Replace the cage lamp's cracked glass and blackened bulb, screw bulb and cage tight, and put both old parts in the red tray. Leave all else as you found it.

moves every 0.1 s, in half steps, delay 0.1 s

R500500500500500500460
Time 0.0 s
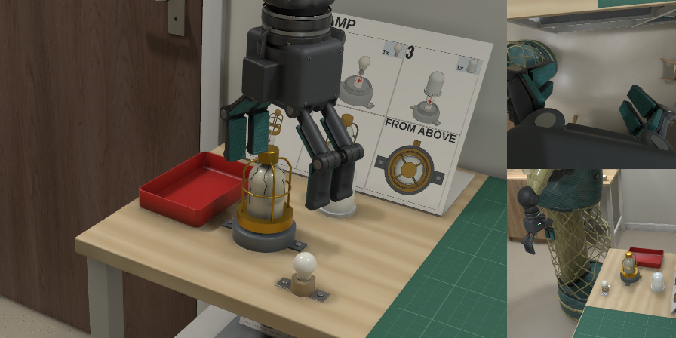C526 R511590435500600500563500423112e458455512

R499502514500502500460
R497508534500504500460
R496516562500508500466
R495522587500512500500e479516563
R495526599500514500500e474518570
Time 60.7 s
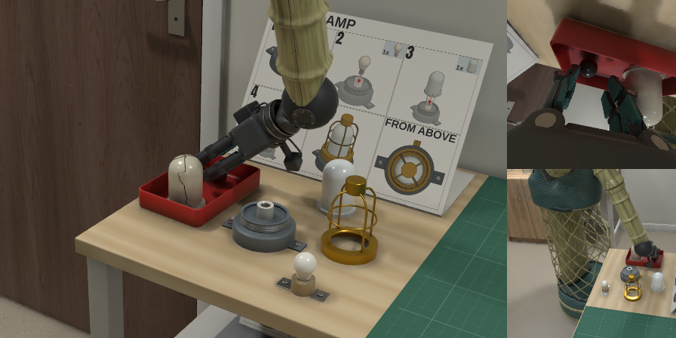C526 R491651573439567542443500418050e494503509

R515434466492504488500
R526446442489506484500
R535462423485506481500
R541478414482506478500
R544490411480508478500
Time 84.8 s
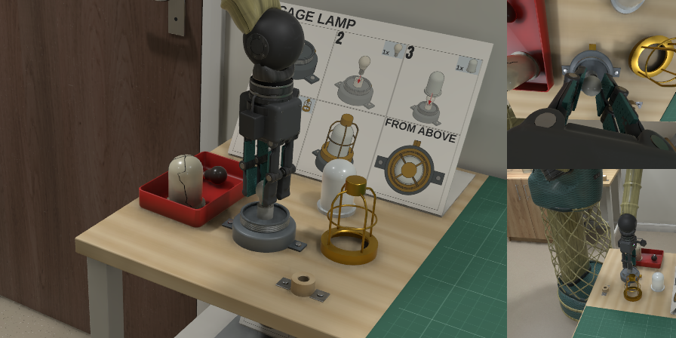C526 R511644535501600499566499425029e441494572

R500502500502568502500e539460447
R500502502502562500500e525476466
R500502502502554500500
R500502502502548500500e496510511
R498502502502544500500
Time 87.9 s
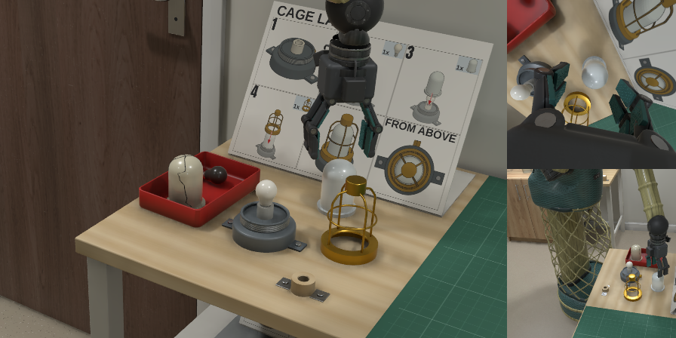C526 R541637559499600500598501521080e460488552

hold
hold
hold
hold
R500516500500500500492
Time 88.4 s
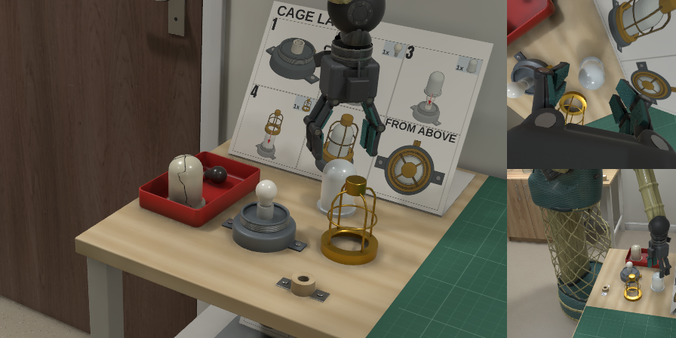C526 R541637560500600500597500524080e461489552

R500534500
R500552500
R500560500e510548522
R500552500
R500538500
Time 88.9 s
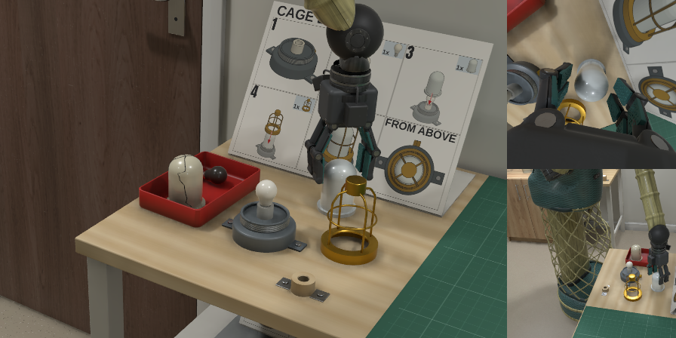C526 R541649560499600500597501524072e464497555

R500518500
hold
hold
hold
hold
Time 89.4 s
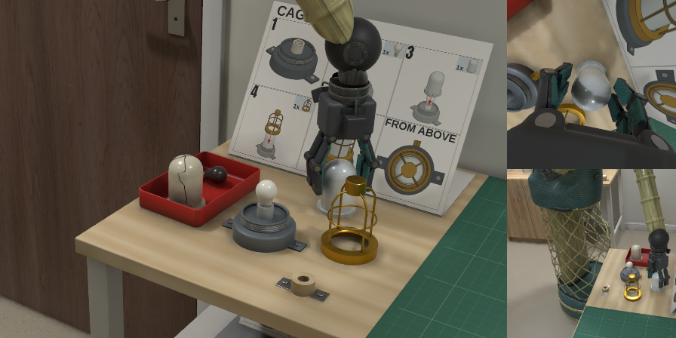C526 R541652560500600500597500524072e465501556

hold
R498500500500500500478
hold
hold
hold
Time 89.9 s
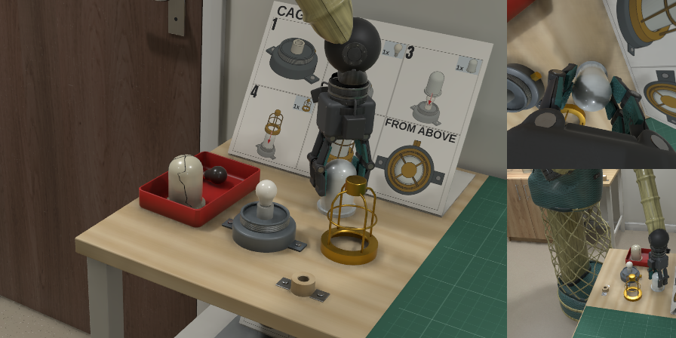C526 R541652560500600500597500524054e465501556

hold
hold
R500492500
R500480500
R496460497500486500500
R489434492500466500500
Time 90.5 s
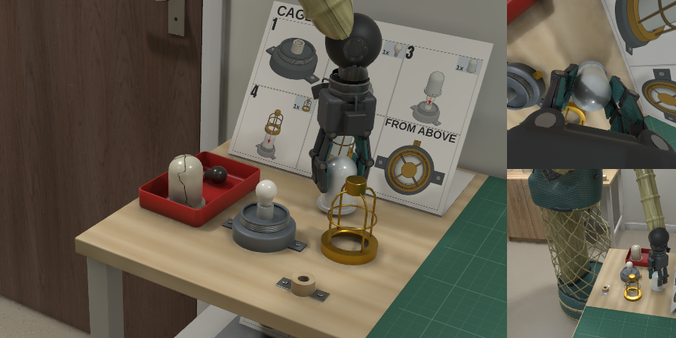C526 R541650560500600500597500526054e464499556

R479420482500448500500e474426475
R467420471500432500500e463424479
R454430462500424500500e464426475
R445442457498422500500e468426467
R440456452498422500500e475432460
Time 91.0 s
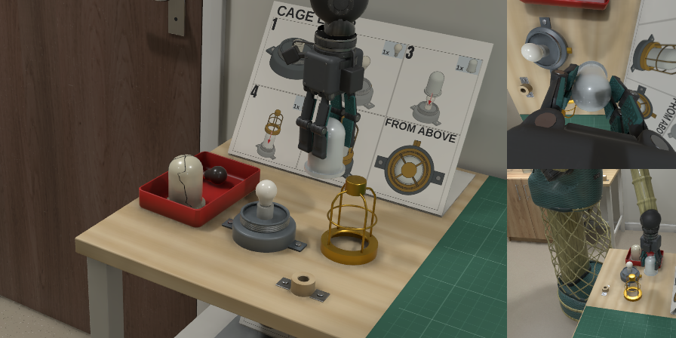C526 R533630553501600500566499575054e457480550

R437466449500422500500e475440462
R433476446500424502500e476448467
R430488443498430502500e479458473
R440500452498444500500e485476485
R461514468500464500500e494496499
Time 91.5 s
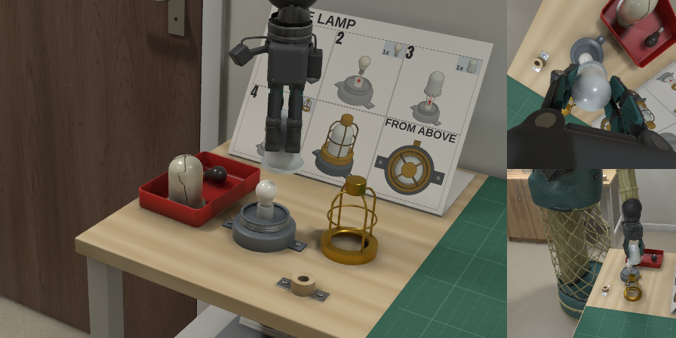C526 R514623538501600500502500600054e450464539

R481516484500482502500e501506506
R493510495498492502500
hold
R498498500500500500500
hold
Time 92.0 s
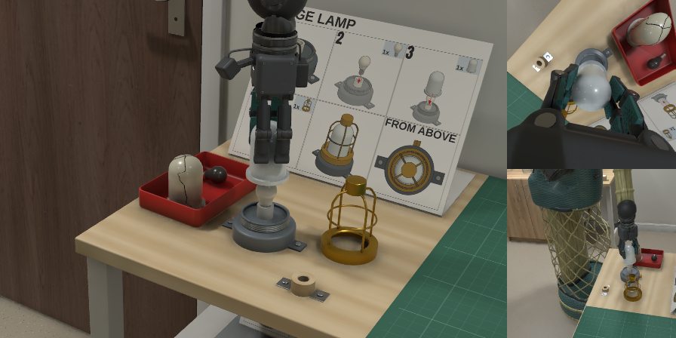C526 R510626535500600500488500599054e449464540

R500510500
R500532502
R500550502
R500562502
R498558500
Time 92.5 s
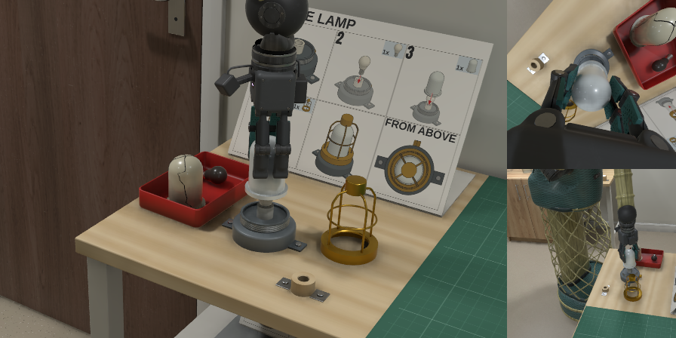C526 R510634535500600500489500599054e454468540

R500540498
R500522500
R498514502
R498508502
R500504500
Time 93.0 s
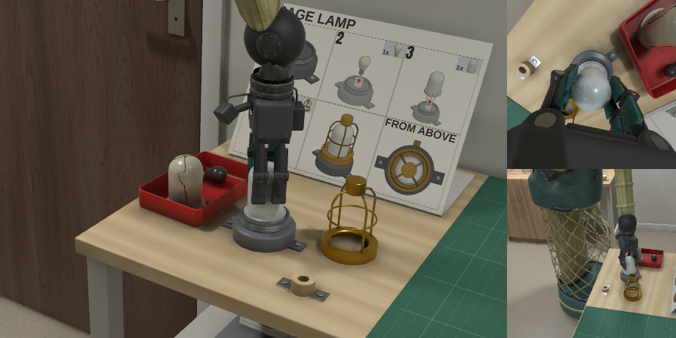C526 R510643535500600500488500599054e461475540

hold
hold
R500500500500500500516
hold
R500496502
R498492502
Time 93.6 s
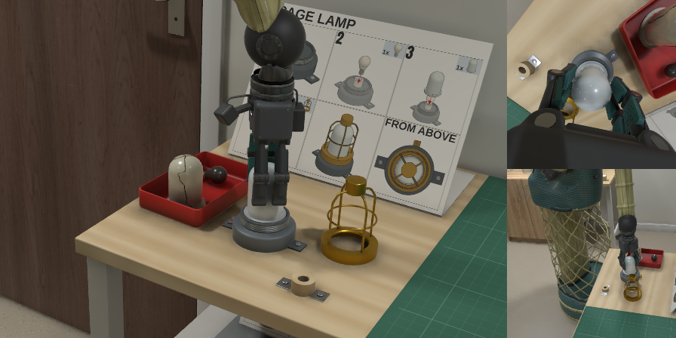C526 R511643535500600500489500599069e461475540

R498478500500496500500e494482487
R500464500500488500500e487470483
R500450500500474500500e474464489
R500444498500460500500e464464497
R511444496500448500500e465468501
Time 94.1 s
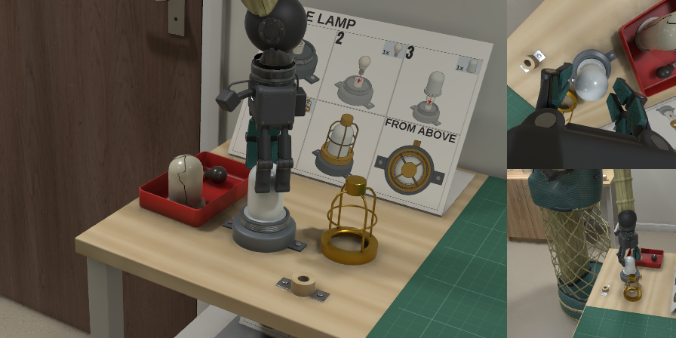C526 R511636535500600500478500598070e458470538

R526450493500440500500e478478498
R547464489500432500500e496496501
R566478485500424500500e512510500
R575490482500420500500e524524501
R577498481500418500500e531528498
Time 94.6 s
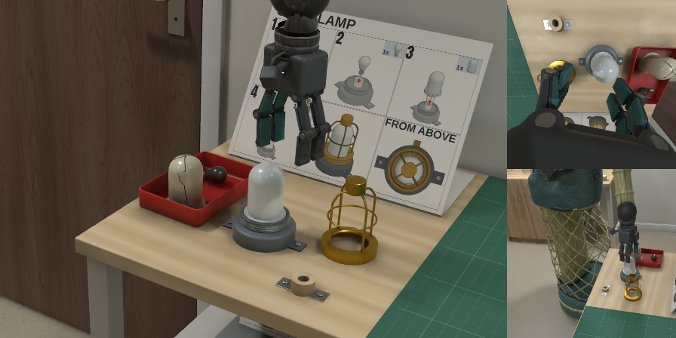C526 R520624532500600500427500568070e454466537

R579502481500420498500e538534495
R579504481500428498500e537536497
R564506484498446498500e534530494
R543506490498468498500e523520496
R521500496500484498500e510512500
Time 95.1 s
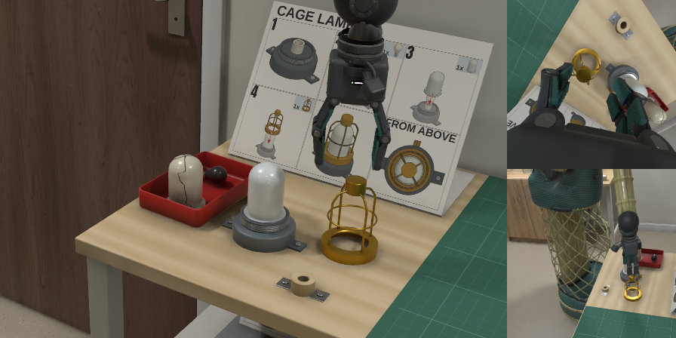C526 R541625527499600500400499506070e464475536

hold
R498498502
hold
R500504502500500500476
R497516504
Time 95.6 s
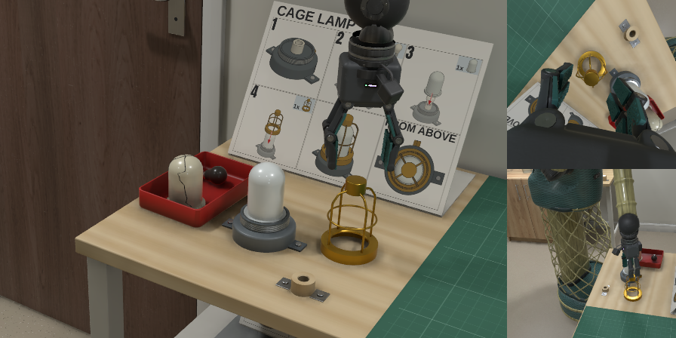C526 R544625526500600500400500499070e465476536

R495530505
R497538504
R500536500
R500522500
hold
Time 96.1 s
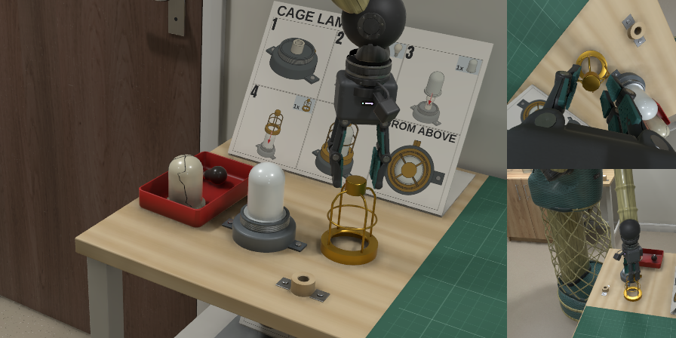C526 R543633527500600500400500499046e468481537

hold
hold
hold
hold
R498498500500500500477
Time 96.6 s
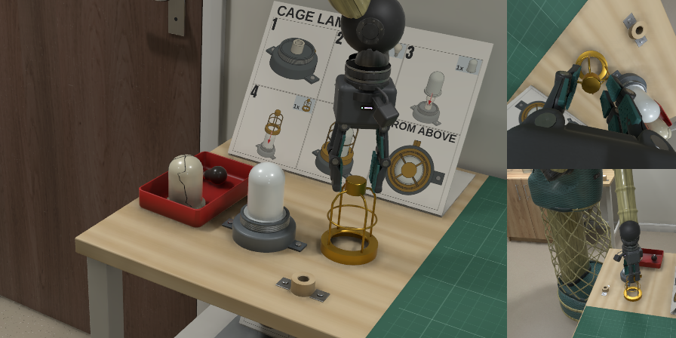C526 R543634527500600500400500499046e469481537

R498498500
hold
hold
hold
hold
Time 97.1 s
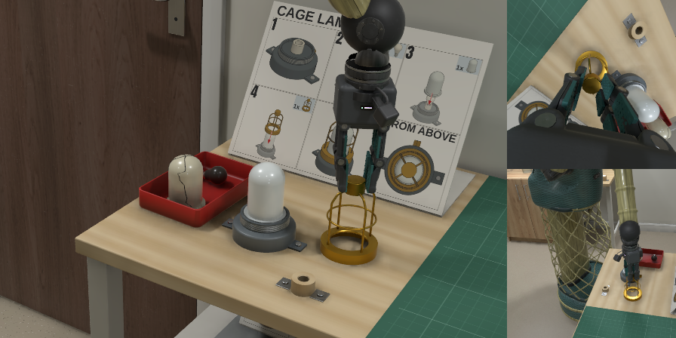C526 R543634527500600500400500499029e468481537

R500492500500500500494
R500480500500498500500
R498456500500486500500e476476506
R494428501500468500500e462460507
R485410503498450498500e450446504
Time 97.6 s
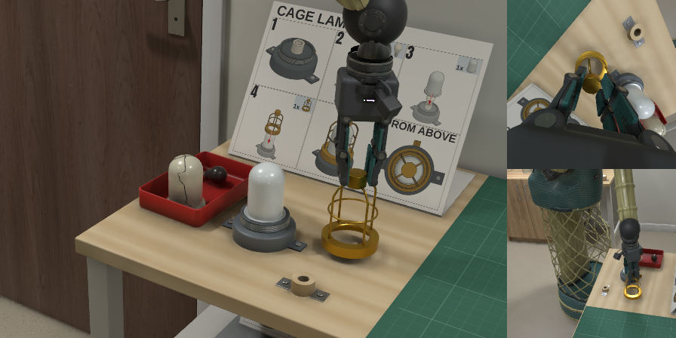C526 R543629527500600500400500494029e466478537

R476404506498438500500e442442503
R466408508500430500500e436442504
R455416511500424500500e435436487
R438428512498422500500
R424440515498424502500
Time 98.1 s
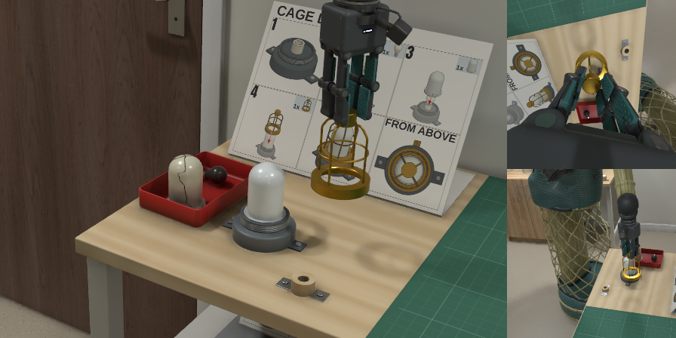C526 R537607528501600500417501445029e450462536

R413462519500428502500
R408488523500432502500
R423508519500446502500
R449522512500464502500
R474522507502482502500
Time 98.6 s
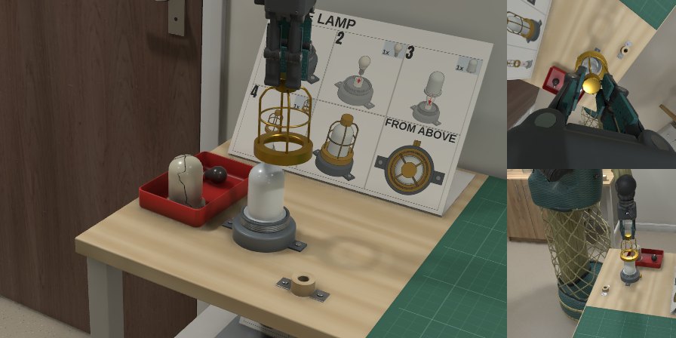C526 R514597534501600499474500403029e436447527

R491512502502494500500
hold
R498498500500500500500
hold
R500512500
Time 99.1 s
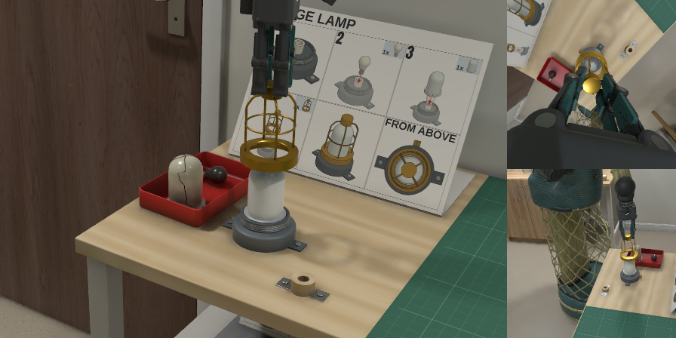C526 R510600535500600500482500402029e438446525

R500532500
R498552500
R498566500
R500570500
R500566502
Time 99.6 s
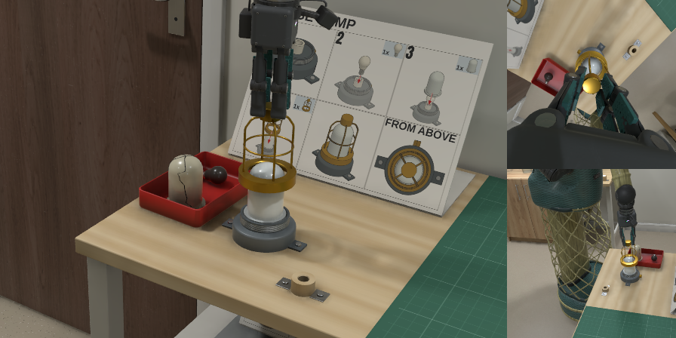C526 R510611535500600500482500402029e445452526

R498554502
R498534500
R498518500
R500512500
R500508500
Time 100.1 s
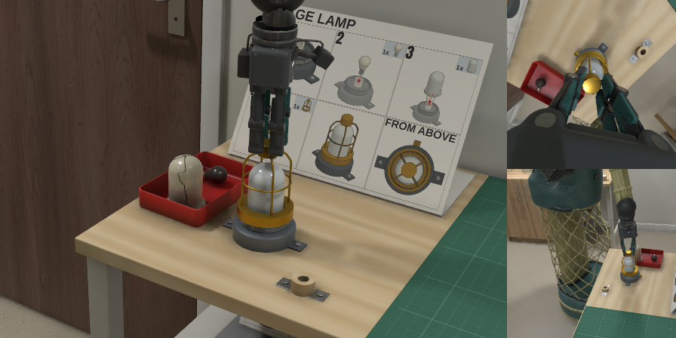C526 R510624535500600500482500402029e454459528

hold
hold
R498502500500508500500
R498502500500522500500
R498502500500554500500
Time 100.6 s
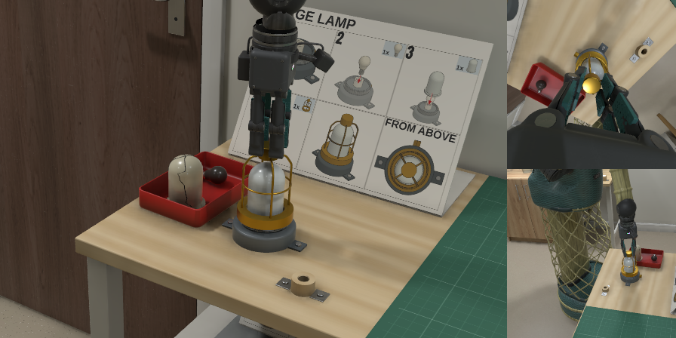C526 R511625535500600500478500403029e454460528

R498502500500586500500
R498504500500600500500
R498504500500604502500
R498504500498604502500
R498504500498604502500e461536576
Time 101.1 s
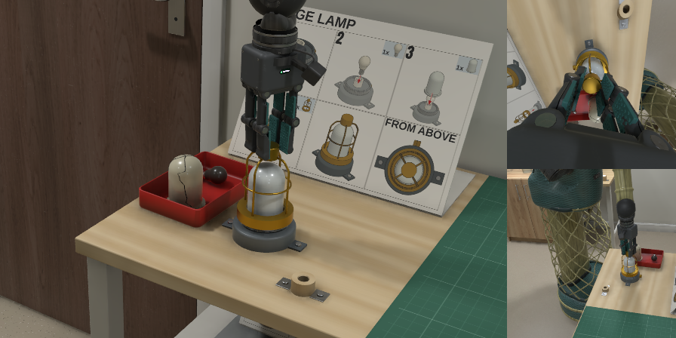C526 R511625535500600501413501451029e448464541

R498504500498604502500
R498504498500604502500
R498504498500604502500
R498504500498602502500e471542555
R498504500498600502500e484524529
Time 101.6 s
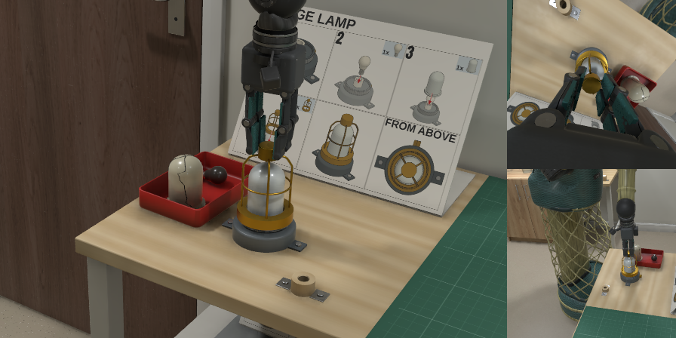C526 R511625535500600501411500545029e438473559

R498504500500594500500e497506505
R496504497500592500500e496508507
R498504498500590502500e499506506
R498504500500590502500e502504502
R498504500500590502500e502502500
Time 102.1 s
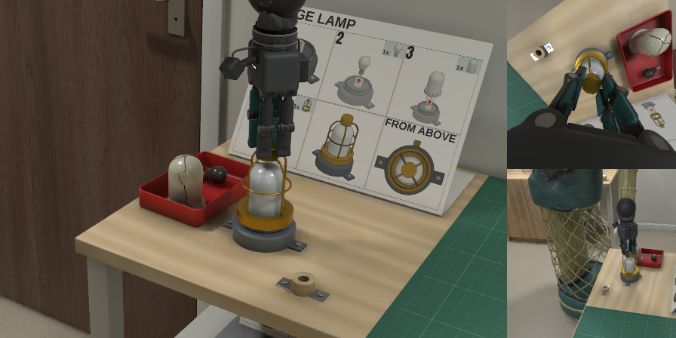C526 R511625535500600500478500598029e435476563

R498504500500592502500e505498497
R498504500500592502500e504500499
R496504499500590500500e502500498
R496504499500592500500e499508506
R498504500502592500500e499508506
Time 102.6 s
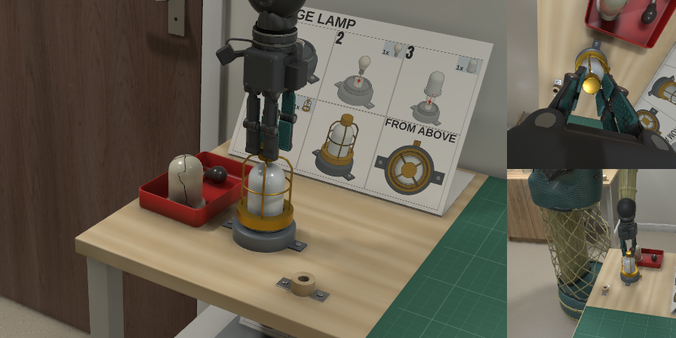C526 R511625535501600500560500580029e435476563

R498504500502590500500e505500497
R498502500500590502500e505500497
R498502500500590502500e505498497
R498502500500592500500e505496493
R498502500502590500500e502502498
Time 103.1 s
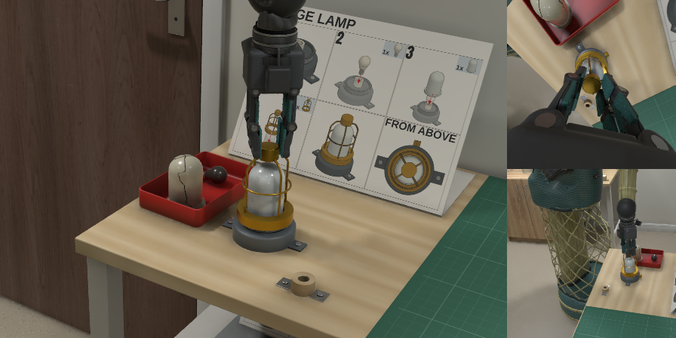C526 R511625535500600500600500507029e435476564

R498502500502592500500e502502498
R498502500500592502500e499506506
R498502500500590502500e501504504
R498502500500590502500e505500497
R498502500502590502500e502502498
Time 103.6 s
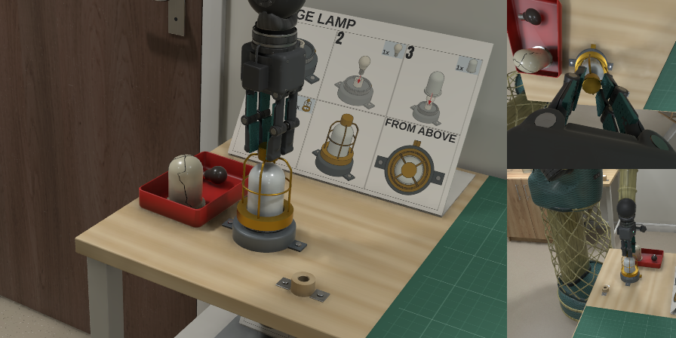C526 R511625535501600500570499429029e435477564

R498502500502590502500e504500499
R498502500500590500500e507496493
R498502500500590500500e505500497
R498502500502588502500e503500496
R498502500502562500500e505500497
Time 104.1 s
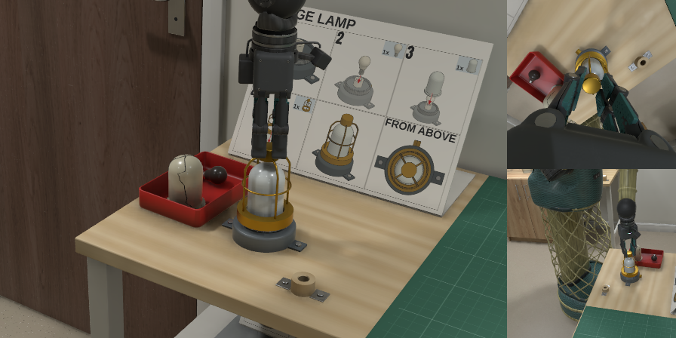C526 R511625535500600500492500400029e435476563

hold
R498502500500506500500
hold
hold
R500498500500500500500
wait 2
